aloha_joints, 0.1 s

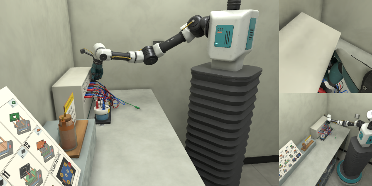R joints 29 49 61 23 -91 113, 423 -678 148, 43 12 -89, -58 -72 -38, 0, tips 14 36 106, 18 56 109, 7 45 62, -10 43 56, -22 42 51. Torso joints 452. Base. Camera 1128 412 512, -69 -65 -33, -69 73 0
[0.504, 0.853, 1.070, 0.409, -1.595, 1.981, 0.00, 0.014, 0.036, 0.106, 0.018, 0.056, 0.109, 0.007, 0.045, 0.062, -0.010, 0.043, 0.056, -0.022, 0.042, 0.051, 0.452, 0.000, 0.000, 0.000]

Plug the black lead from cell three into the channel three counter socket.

[0.515, 0.848, 1.057, 0.405, -1.594, 1.969, 0.00, 0.021, 0.060, 0.089, 0.024, 0.032, 0.090, 0.007, 0.045, 0.063, -0.010, 0.043, 0.056, -0.022, 0.041, 0.051, 0.452, 0.000, 0.000, 0.001]
